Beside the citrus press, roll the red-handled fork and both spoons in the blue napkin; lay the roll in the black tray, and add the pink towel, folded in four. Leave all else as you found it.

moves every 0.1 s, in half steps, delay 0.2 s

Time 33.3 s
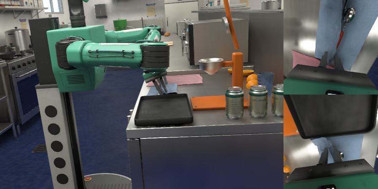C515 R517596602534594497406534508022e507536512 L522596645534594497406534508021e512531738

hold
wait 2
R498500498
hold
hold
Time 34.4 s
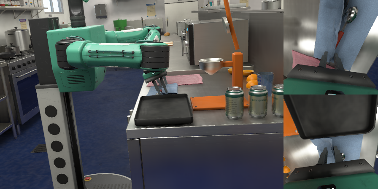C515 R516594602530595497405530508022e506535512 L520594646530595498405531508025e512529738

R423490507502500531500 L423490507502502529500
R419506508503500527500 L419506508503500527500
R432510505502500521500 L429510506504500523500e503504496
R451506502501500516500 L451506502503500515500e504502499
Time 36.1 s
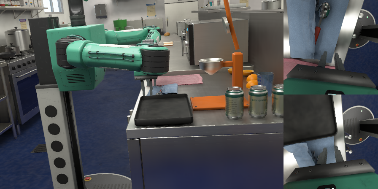C515 R497599603500600500400500509025e506541512 L506598647500600500400500509025e512534739

R498506500 L498508500
R498508500
hold
hold
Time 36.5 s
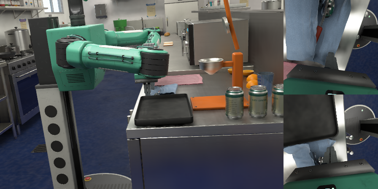C515 R497601604500600501400500509001e506542512 L506601647501600500400501509000e512535738

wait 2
R498506500
R498498500 L500496500
R498490498 L498486500
R496482499 L498480500
R496480499 L496478499
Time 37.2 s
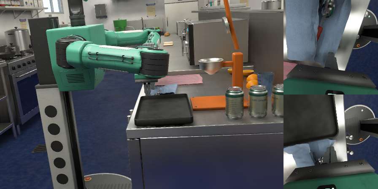C515 R498600603500600500400500509001e506542512 L506600647500600500400500509000e512535738

R496486499 L496486499
R498494500
hold
hold
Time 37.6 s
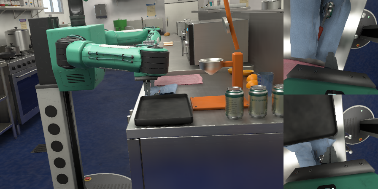C515 R497598603500600500400500509001e506540512 L506597647501600500400501509000e512533739

L498498500500500500526
hold
hold
hold
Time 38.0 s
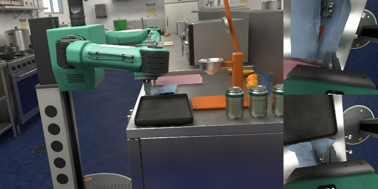C515 R497598603500600500400500509001e506540512 L506597647500600500400500509026e512533739

L498500500
L498506500
L498514500
L498518500
L498520500500500500474
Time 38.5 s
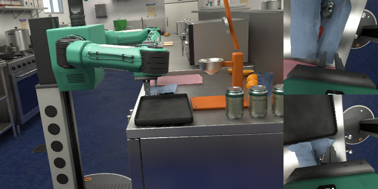C515 R497598603500600500400500509001e506540512 L506598647500600500400500509026e512534739

L498514500
L498508500
L498510500
hold
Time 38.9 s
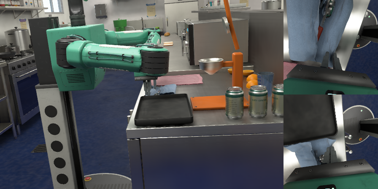C515 R497598603500600500400500509001e506540512 L506601647501600500400501509001e512535738

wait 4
L500502500
L498492500
L498484500e500486498
L498476500
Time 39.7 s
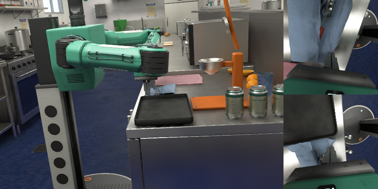C515 R497598603500600500400500509001e506540512 L506601647500600500400500509001e512535738

L498480500
hold
hold
hold
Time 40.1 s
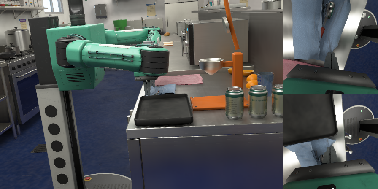C515 R497598603500600500400500509001e506540512 L506597647500600500400500509001e512533739

R508478500 L504484499
R517458497 L513466498
R527444497 L523454496
R533440496 L531450496
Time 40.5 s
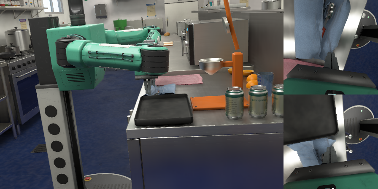C515 R499594603500600500400500509001e506537511 L507594647500600500400500509001e512531739

R546442495499500504500 L540450496501500506500
R554446495500500510500 L546454495502500511500
R560456494501500515500 L550462494501500515500
R561462492501500515500 L550468494501500515500
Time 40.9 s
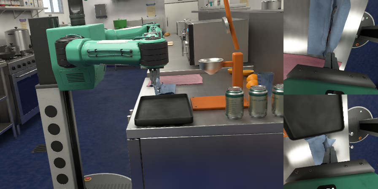C515 R509582603496600500400496509001e506531511 L516584646496600500400496509001e512526738

R552470494500500512500 L544476496502500513500
R542476496500500508500 L533480496502500509500
R523486498 L517488497501500504500
R506492499 L504494499
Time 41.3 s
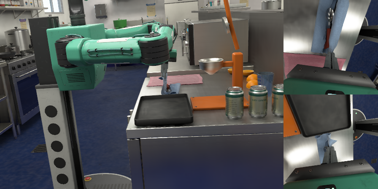C515 R520576601487599501401487509001e506529512 L525579645487599501401487509001e514525735

R498496500500500500500
hold
hold
R498500500
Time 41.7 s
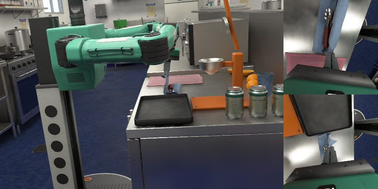C515 R521575601486599501401486509001e506529512 L526578645486599501401486509001e514525735

R500500500 L500500498e500494500
R515506499501500504500e502504502 L511504498501500504500
R533514496500500508500 L525508497500500508500
R550522494502500513500 L542516496502500513500
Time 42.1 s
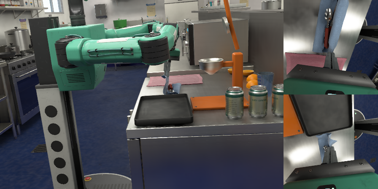C515 R523575601485599501401485509001e507529512 L527578645486599501401486509001e514524734

R558528495501500515500 L550522496501500515500
R556532495501500515500 L548526495501500515500
R546534495500500512500 L540530496501500515500
R533540496500500508500 L527532495502500511500
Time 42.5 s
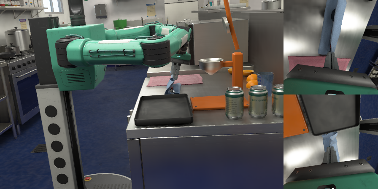C515 R534581600475597502404475508001e509533516 L537583644475597502403475509001e517527730

R523544496501500504500 L519536498500500508500
R517546497502500502500 L513538498501500506500
R515546499500500502500 L511540498501500506500
R515542499500500502500 L511536498501500504500
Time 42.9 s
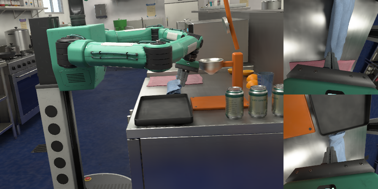C515 R540589600470595503405470508001e509537518 L542590644469595503405469509001e519531726

R513534498500500502518 L508528500501500504519
R506520499 L504514499
L500504500
hold
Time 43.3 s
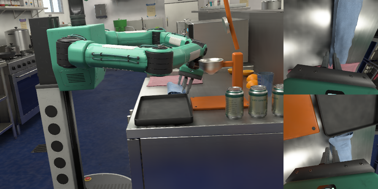C515 R543598599469595502405469508019e510542521 L544597643465594503407465509020e520536723

hold
hold
hold
R502488498 L507480497
R509476498e503494505 L515460499499500496500e503476495
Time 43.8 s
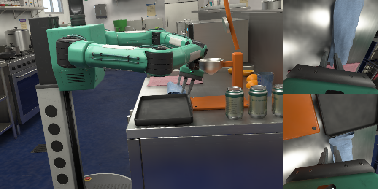C515 R543598600469595502405469508019e510542521 L544597644465594503407465509020e520536723

R515464499e506482509 L522446502500500492500e504464499
R516456499500500500507 L521444516500500492507
R513452507501500496500 L513456549498500489500
R507458518499500494517 L499478587499500485505
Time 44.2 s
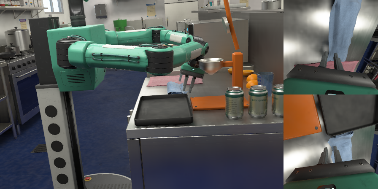C515 R546593599469595503405469508020e511538522 L548589644469595503406468509020e520530724

R493468533498500487500 L489492614497500483500
R478482547499500484516 L484496621497502483506e435492599
R471490553500500482500 L484498621499502485500
R471492553498500481515 L484496621499502484505
